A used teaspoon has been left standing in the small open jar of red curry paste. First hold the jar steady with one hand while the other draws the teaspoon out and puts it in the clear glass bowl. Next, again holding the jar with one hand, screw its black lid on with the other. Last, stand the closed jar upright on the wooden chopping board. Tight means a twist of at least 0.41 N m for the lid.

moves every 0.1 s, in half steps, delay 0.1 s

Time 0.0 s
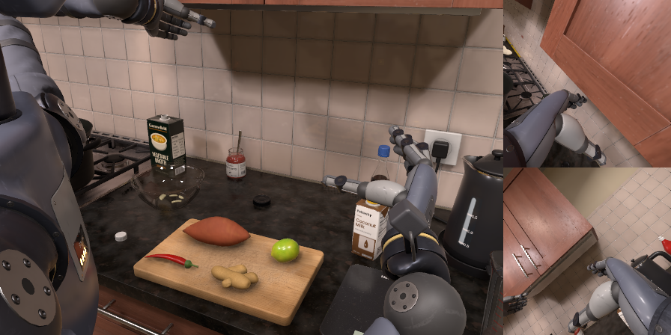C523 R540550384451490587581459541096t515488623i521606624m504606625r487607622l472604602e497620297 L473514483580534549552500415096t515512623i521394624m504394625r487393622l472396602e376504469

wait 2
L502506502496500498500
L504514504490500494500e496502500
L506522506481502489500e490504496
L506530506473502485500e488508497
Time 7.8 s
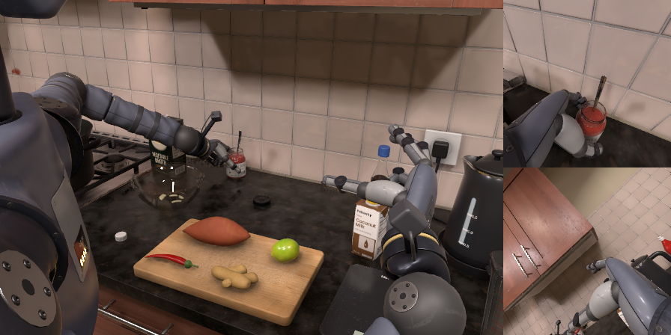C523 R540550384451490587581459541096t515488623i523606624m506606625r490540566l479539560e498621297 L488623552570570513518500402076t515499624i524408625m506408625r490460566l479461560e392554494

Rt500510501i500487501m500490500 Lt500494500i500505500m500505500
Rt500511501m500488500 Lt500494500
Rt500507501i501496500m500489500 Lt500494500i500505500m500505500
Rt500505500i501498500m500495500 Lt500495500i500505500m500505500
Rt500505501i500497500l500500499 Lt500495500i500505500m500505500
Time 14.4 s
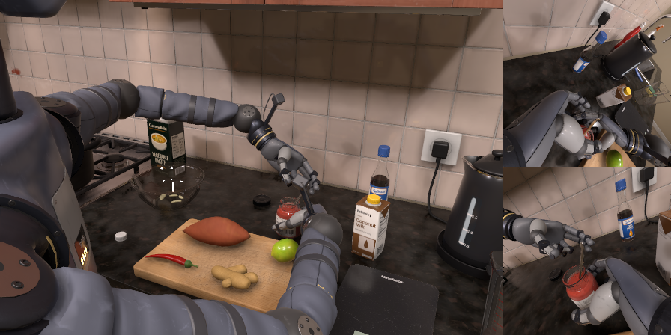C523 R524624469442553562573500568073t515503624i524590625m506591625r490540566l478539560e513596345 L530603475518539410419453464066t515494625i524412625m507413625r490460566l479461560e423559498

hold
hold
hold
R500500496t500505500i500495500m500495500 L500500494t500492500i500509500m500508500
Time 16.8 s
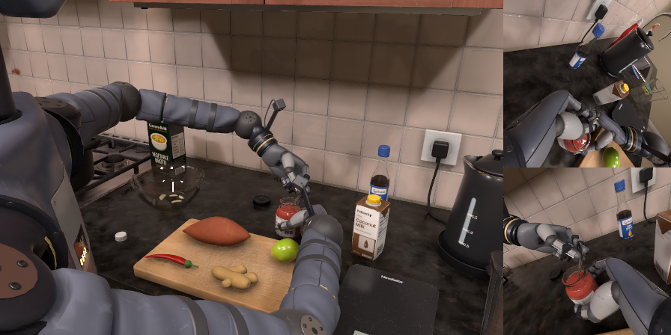C523 R524624468442553562573500569053t515514624i524581625m506582625r490540560l479540554e514595344 L530605471517538409419453465000t515461625i524448626m507446625r490460566l479461560e423560498

Lt502481492i498508495m499507496l501500497
Rr500501498l500501499 Li498510496r500500497l501500497
L502498500r500500497
L504488500t502484494m500507497l500500498
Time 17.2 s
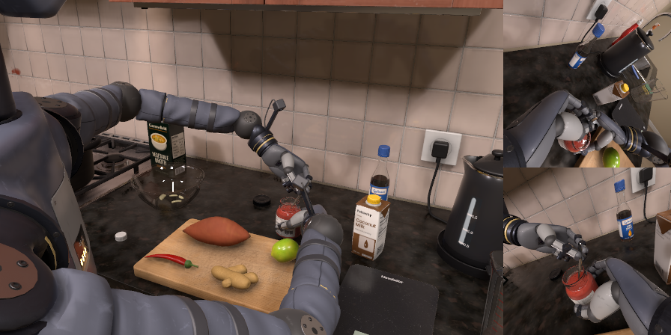C523 R524624468442553562573500569053t515514624i524581625m506582625r491540558l479540552e514595344 L530605471517538409419453465000t515458624i524447626m506447624r490460562l479461556e423560498

Rr499501499l500501499 L506476500r500500497l500500498
L510464502
L512454501t502483493m499508496r500499497l500499498
Rm499491499r500502499 L514450501
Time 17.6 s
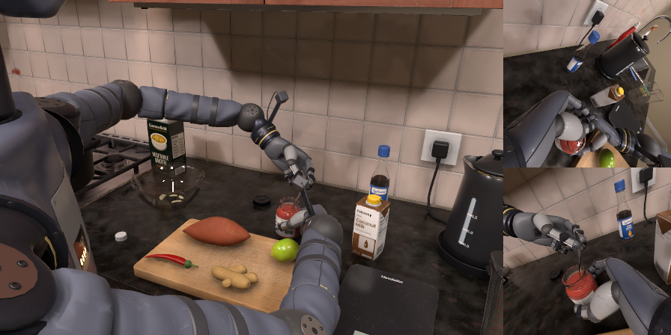C523 R524624468442553562573500569053t515514624i524581625m506582625r490541556l478542551e514595344 L532599472517538409419453465000t515459624i524448625m506446625r491460559l479461554e424559498

L514450503
L514450503r499499498l500499499
L514450501e510482500
L516450501e514478499
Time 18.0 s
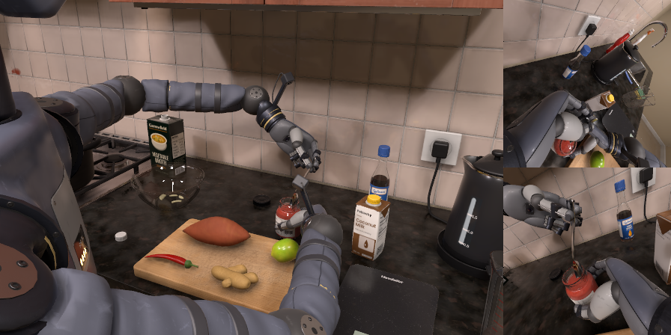C523 R524624468442553562573500569053t515513624i523581625m506581625r490543556l478542551e514595344 L535588472517538409419453465000t515459624i525448626m506447625r490459557l479459552e426556498

L514452501
L510462502r500498499l500499499
L508472502
L504486500
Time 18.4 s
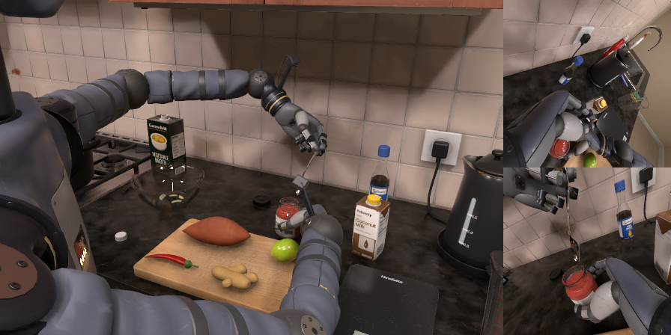C523 R524624468442553562573500569053t515513624i523581625m506581625r490543556l478542551e514595344 L538579473517538409419453465000t515459624i524448626m506447625r490457556l478458551e429553497

L502494500
hold
hold
L488502505504500500500
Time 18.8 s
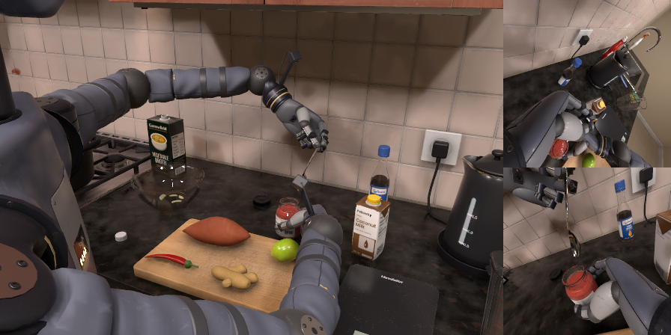C523 R524624468442553562573500569053t515513624i523581625m506581625r490543556l478542551e514595344 L538577473517538409419453465000t515459624i524448626m506447625r490457555l478458551e430552497

L475502511510502502500
L459502518516506503500
L443504525522508505500
L427504530528508507500
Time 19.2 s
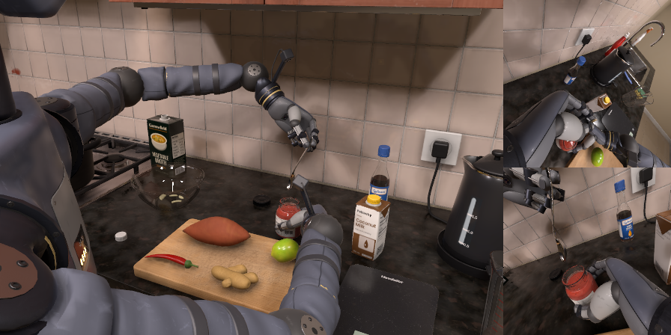C523 R524624468442553562573500569053t515513624i523581625m506581625r490543556l478542551e514595344 L532578476514547413419455463000t515459624i524448626m506447625r490457555l478458551e426551498

L414504534534510506500
L408504539538512508500
L406506539538512508500
L404508537540512508500
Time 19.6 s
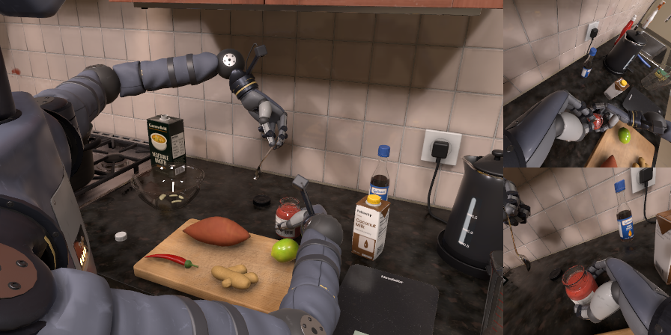C523 R524624468442553562573500569053t515513624i523581625m506581625r490543556l478542551e514595344 L512580485505569428418462458000t514459624i524448626m506447625r490457555l478458551e412550498

L401510533540512506500
L401510529538514504500
L401514523538512504500
L401520517538512502500e410516466
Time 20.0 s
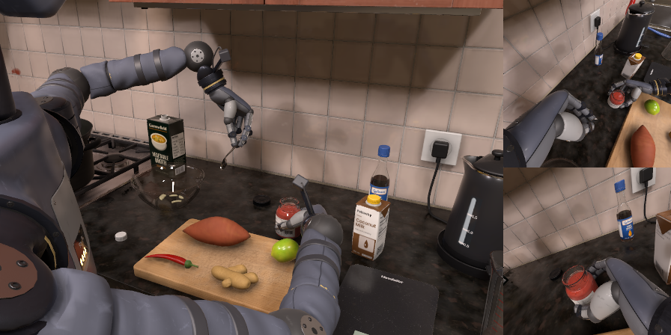C523 R524624468442553562573500569053t515513624i523581625m506581625r490543556l478542551e514595344 L490584493497587451415472455000t515459624i524448625m506447625r490457555l478458551e395551495

Re500502500 L398524511538512500500e404524457
L398528501536510496500e399528443
L399534491534510494500e392528427
L403544485532510492500e392526411
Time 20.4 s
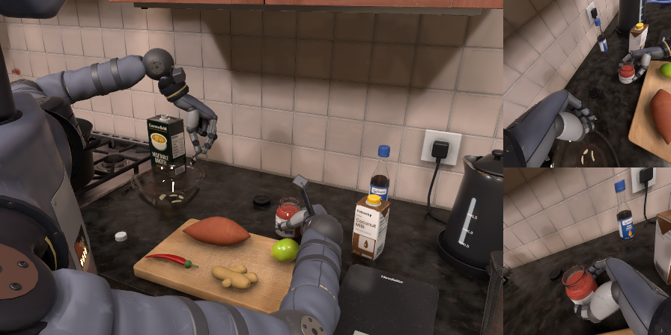C523 R524624468442553562573500569053t515513624i523581625m506581625r490543556l478542551e514595344 L467590496496598479411487456000t515459624i524448625m506447625r490457555l478458551e373556485

L413554484530510493500e401526403
L435566487522508495500e426520415
L460574492514506495500e455514438
L480574497e476510465
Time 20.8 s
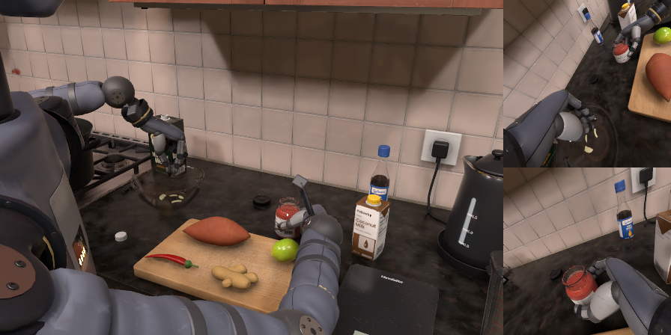C523 R524624468442553562573500569053t515513624i523581625m506581625r490543556l478542551e514595344 L450603494501600499408500461000t515459624i524448626m506447625r490457555l478458551e352562466

L494564498e493508488
L500548500
L500534500
L500518500
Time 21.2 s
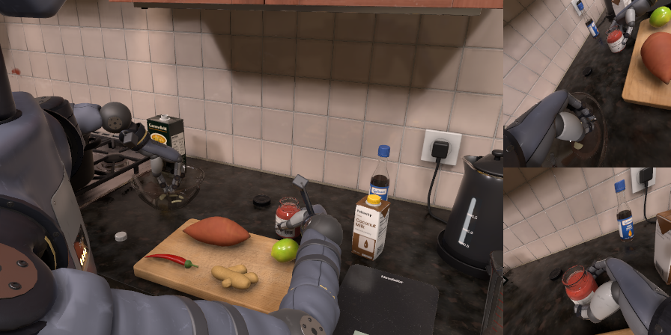C523 R524624468442553562573500569053t515513624i523581625m506581625r490543556l478542551e514595344 L449616493501600500408501461000t515459624i524448626m506447625r490457555l478458551e349563461

Lt502483494i497510496
hold
hold
Rt501527495i500487499m500488498 Lt501491497i498505498m500504498
Rt502531493i500485498m500486497 Lt500500499i500499500m500500501
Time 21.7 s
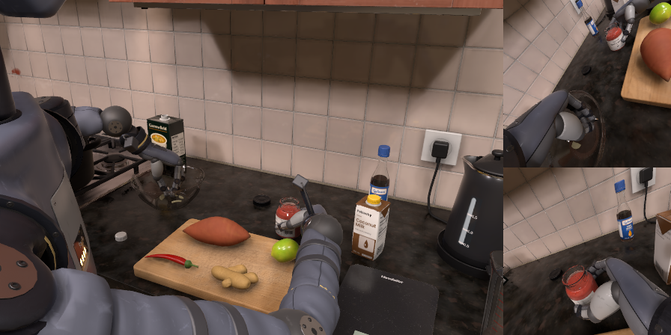C523 R524624468442553562573500569053t515513624i523581625m506581625r490543556l478542551e514595344 L449617493501600500408501461000t514459625i525448626m506447625r490457555l478458551e349563461

Rt502532493i499484498m500485497 Lt500501500i500498500m500498500
Lt500502500i500497500m500497500
Lt500503500i500496500m500496500
Lt500508500i500491500m500492500r500501502l500501501
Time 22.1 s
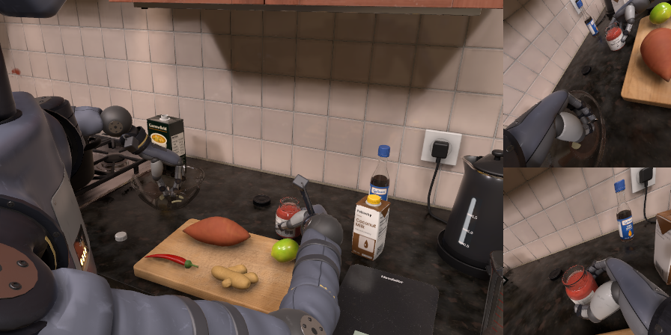C523 R524624468442553562573500568052t515514624i524581625m506581625r490543556l478542551e514595344 L449617494501600500408501461001t514461625i524446626m506445625r490457555l478458551e349563462

Lt501515499i499488499m500485500r500504504l501503503
Lt501521500i500479500m500483500r500501505l500501504
Lt501524500i500475500m500480501r500501503l500501503
Lm500483500r500500506l501501506
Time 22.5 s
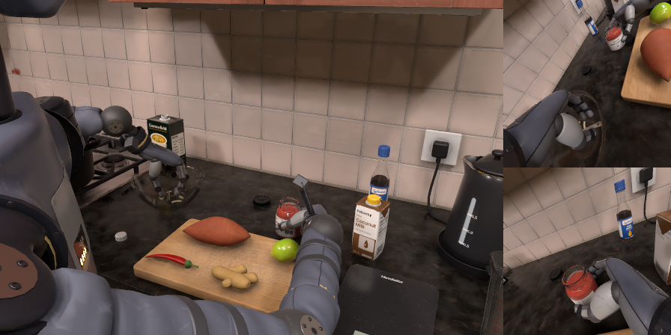C523 R524624468442553562573500569052t515514624i524581625m506581625r490543556l478542551e514595344 L449617494501600500408501461029t515475624i524432625m506430625r490459559l478460553e349563462

hold
Lr500501504
Lr500500502
hold
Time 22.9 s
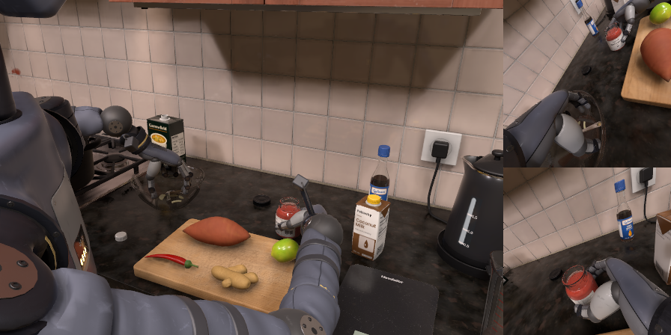C523 R524624468442553562573500569052t515514624i524581625m506581625r490543556l478542551e514595344 L449617494501600500408501461063t515492624i524414625m506414625r490460565l479461559e349563462

L500498500t500501500
Lt500502500
L500490498t500501500
L500478498
L502464500
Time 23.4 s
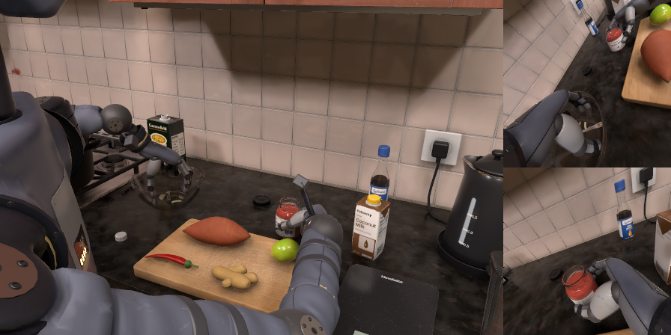C523 R524624468442553562573500569052t515514624i524581625m506581625r490543556l478542551e514595344 L449616494501600500408501461064t515493624i524414625m506413625r490460566l479461559e349563462

L506446502502498500500e504500506
L526440505500488502500e522498531
L557446511498474504500e553490570
L583468518498464504500e583478594
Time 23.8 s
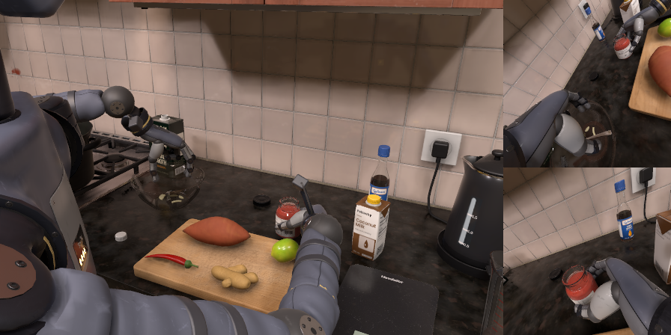C523 R524624468442553562573500569052t515514624i524581625m506581625r490543556l478542551e514595344 L453604494500600500411500455064t515493624i524414625m506413625r490460566l479461559e351562464

L599492523498458504500e605476601
Rt503532492 L605508525498454506500
L605514525500456504500
L603520521502460500500
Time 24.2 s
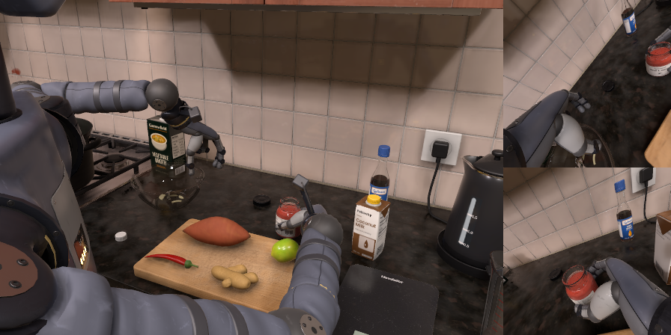C523 R524624468442553562573500568052t515514624i524581625m506581625r490543556l478542551e514595344 L474603499496600498429496429064t515493624i524414625m506413625r490460566l479461559e374557486

L601522519502462498500
L601526521502464498500
L597528521504468496500
L581534516504474496500
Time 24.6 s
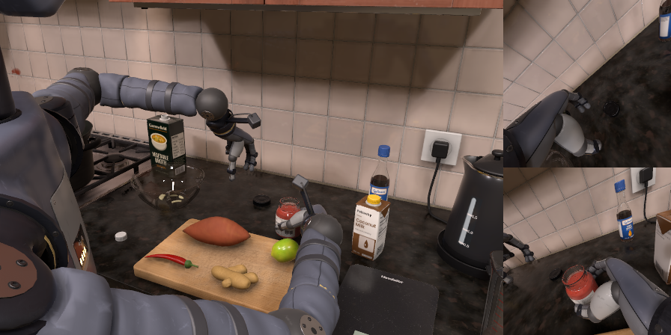C523 R524624468442553562573500568052t515514624i524581625m506581626r490543556l478542551e514595344 L497608504498600498452497412064t515493624i524414625m506413625r490460566l479461559e403552497

L559540511502482496500
Re500500498 L534542508502490498500e548500500
R498500500 L514536503
L502522500
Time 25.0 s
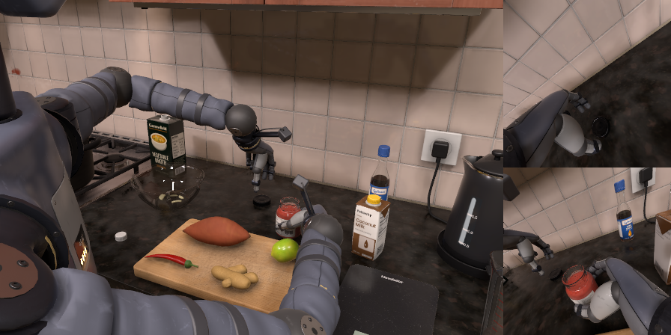C523 R524624468442553562573500568052t515514624i524581625m506581626r490543556l478542551e514595344 L509617507499600500463500407064t515493624i524414625m506413625r490460566l479461559e420552498

L498512498
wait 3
Lt500502500i499497500m500499500r500500501
Lt500508501i498493501m500494501r500503512l500501504
Lt500514500i498485500m499487501r498488541l501499526
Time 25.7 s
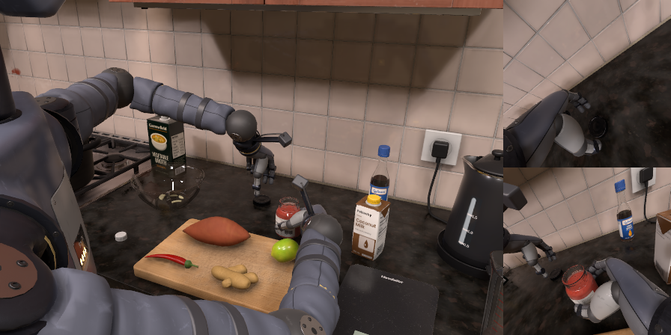C523 R524624468442553562573500569052t515514624i524581625m506581626r490543556l478542551e514595344 L509619507500600500463500407065t515493624i524413625m506413625r490460566l479461559e421552498

Lt500516498i498485499m498483500r497454554l497476546
Li498492499m498487499r497436540l492442539
Li499496498r499446514l491440517
Lr501476500l497463499
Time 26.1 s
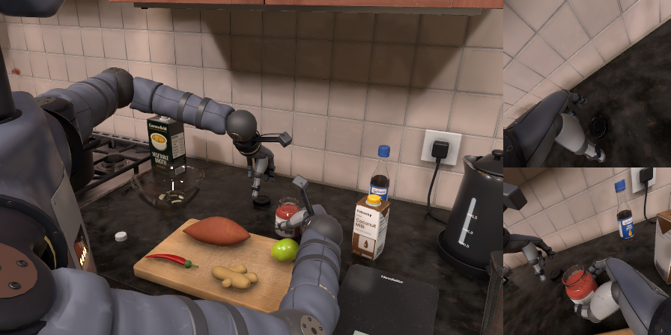C523 R524624468442553562573500569052t515514624i524581625m506581626r490543556l478542551e514595344 L509619507500600500463500407096t515510624i521396625m504396626r487421622l475438606e421552498

Lm500499500r501490498l500485495
Lr500496499l501494497
Ll500495497
hold
